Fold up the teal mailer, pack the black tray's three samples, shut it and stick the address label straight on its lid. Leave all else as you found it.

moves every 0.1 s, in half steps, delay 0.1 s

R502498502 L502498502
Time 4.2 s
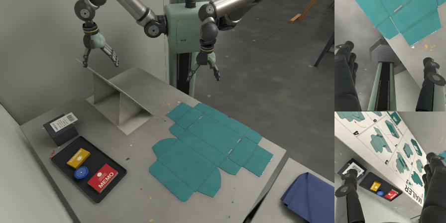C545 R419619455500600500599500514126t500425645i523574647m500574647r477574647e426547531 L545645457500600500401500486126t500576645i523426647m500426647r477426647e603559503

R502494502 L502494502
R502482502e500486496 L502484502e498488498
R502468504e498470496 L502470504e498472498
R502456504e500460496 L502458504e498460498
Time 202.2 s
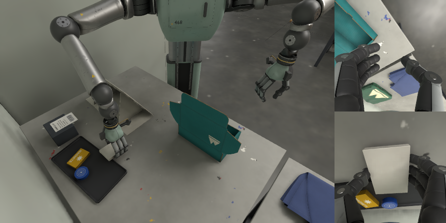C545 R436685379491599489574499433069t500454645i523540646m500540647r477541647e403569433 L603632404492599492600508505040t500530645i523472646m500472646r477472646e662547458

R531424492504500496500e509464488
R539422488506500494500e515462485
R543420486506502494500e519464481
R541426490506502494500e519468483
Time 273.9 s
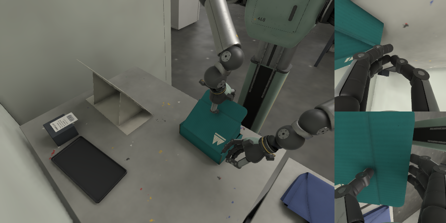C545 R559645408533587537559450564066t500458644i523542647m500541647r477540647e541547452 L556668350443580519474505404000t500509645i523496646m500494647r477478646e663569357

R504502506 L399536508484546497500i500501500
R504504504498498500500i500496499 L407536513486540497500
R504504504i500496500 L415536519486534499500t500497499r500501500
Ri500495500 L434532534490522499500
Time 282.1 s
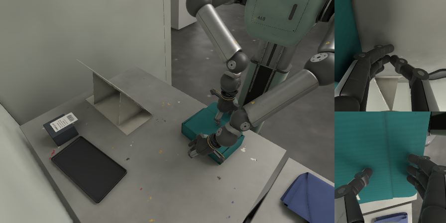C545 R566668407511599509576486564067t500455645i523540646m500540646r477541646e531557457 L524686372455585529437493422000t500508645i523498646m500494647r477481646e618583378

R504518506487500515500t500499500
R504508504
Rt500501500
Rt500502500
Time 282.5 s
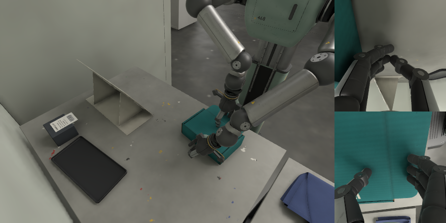C545 R566671407502600501576498564068t500454645i523540646m500540646r477541646e530558458 L524686372455585529437493422000t500508645i523498646m500494648r477481646e618583378

Rt500503500
R502504506496498506500m500501501r500500501
R505510510487498517500t500504500
R507514512480498527500t500504500r500499501
R507516510476498529500t500504500
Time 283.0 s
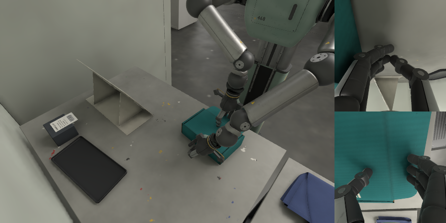C545 R567672408494600494576508565067t500456645i523540646m500540647r477541647e531557457 L524686372455585529437493422000t500508645i523498646m500494648r477481646e618583378

R504518508476500529500
R500520504476500531500t500503500
R498516502483498523500
R498510502491500512500
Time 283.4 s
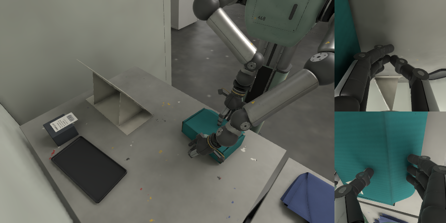C545 R568675409475594477571534561064t500458645i523540646m500540647r477539647e537559453 L524686372455585529437493422000t500508645i523498646m500494648r477481646e618583378

R498504502498500506500t500501500
R498504502
Rt500499500r500501500
R496498500506502496500m500501499
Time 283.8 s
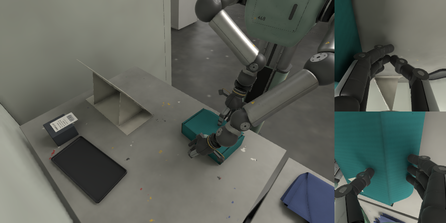C545 R568675409472593475570537561064t500459645i523540646m500541647r477539647e539560451 L524686372455585529437493422000t500508645i523498646m500494648r477481646e618583378

R496486498515502485500
R496474496519502479500m500500499r500501500e473474521
R496466496517502479500t500499500r500500501
R500460498515502483500m500499500
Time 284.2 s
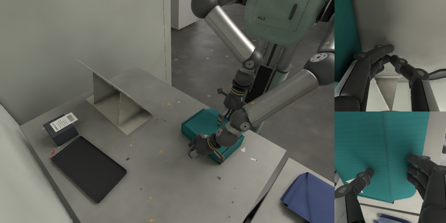C545 R567672408483597485574523563065t500459645i523540646m500541646r477542647e535557454 L524686371455585529437493422000t500508645i523498646m500494648r477481646e618583378

R504458502509500490500r500499500
R506458504504500494500
R506460506
R511470511504500496500
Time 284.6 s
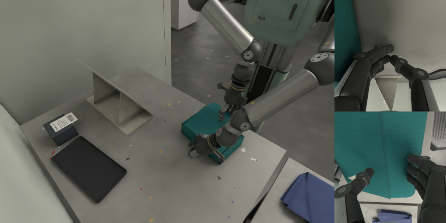C545 R568663408490599491576513564065t500458645i523540646m500541646r477540647e532551457 L524686372455585529437493422000t500508645i523498646m500494648r477481646e618583378

R519488517506500492500
R527504522509500488500
R529512524509500488500
R521512519506500492500
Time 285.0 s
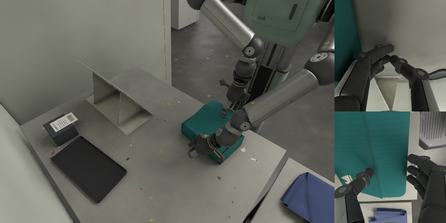C545 R573661412496600496576505564065t500458645i523540646m500541646r477540647e531550458 L524686372455585529437493422000t500508645i523498646m500494648r477481646e618583378

R509506511504500496500
hold
hold
R504486504489500511500t500501500
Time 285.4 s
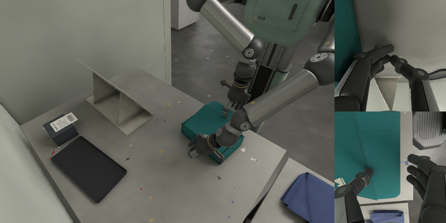C545 R575662414498600499576502565066t500457645i523540646m500541646r477540647e530552458 L524686372455585529437493422000t500508645i523498646m500494648r477481646e618583378

R504474504481500525500
R506470504476500529500
R506470504476500529500e541470476
R506470504476500529500e550472473
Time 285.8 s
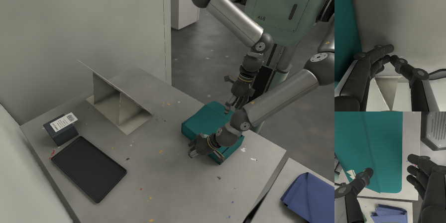C545 R575658414482597485574523563066t500458645i523540646m500541646r477540647e534548456 L524686372455585529437493422000t500508645i523498646m500494648r477481646e618583378

R504472502478500527500e552478473
R502482502485500517500e535488482
hold
hold
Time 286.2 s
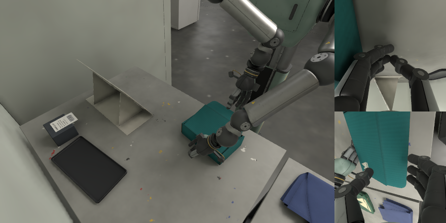C545 R575653414467590472569543558066t500458645i523540646m500541646r477540647e544543451 L524686371455585529437493422000t500508645i523498646m500494648r477481646e618583378

hold
hold
R502498502
R504510502
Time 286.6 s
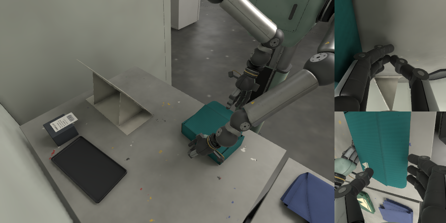C545 R575653414467591473569543558066t500458645i523540646m500541646r477540647e545543450 L524686372455585529437493422000t500508645i523498646m500494648r477481646e618583378

R504530504500500502500
R504544504498500504500 Lm500503499
R504550504
R502546502498500502500
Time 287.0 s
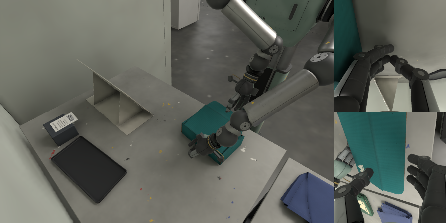C545 R576660414466590472569544558066t500458645i523540646m500541646r477540647e547547448 L524686372455585529437493422000t500508645i523498646m500494648r477481646e618583378

R496540498498500502500
R486526491
R477508483 Lm500503498
R475494481
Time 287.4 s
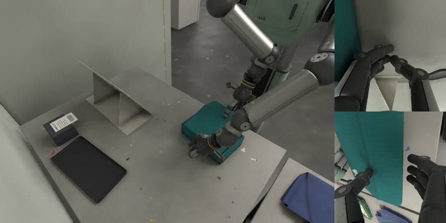C545 R574668412465589471568545557065t500458645i523540646m500541646r477540647e548554447 L524686371455585529437493422000t500508645i523498646m500494648r477481646e618583378

R475486483
R483478489
R490468495e494472508
R496462498
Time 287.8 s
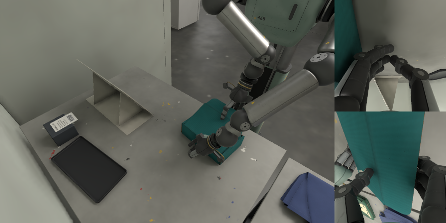C545 R569665409465589471568545557065t500458645i523540646m500541646r477540647e544552449 L524686372455585529437493422000t500508645i523498646m500493647r477481646e618583378

R498460498
R496462498
R492462498
R492462496
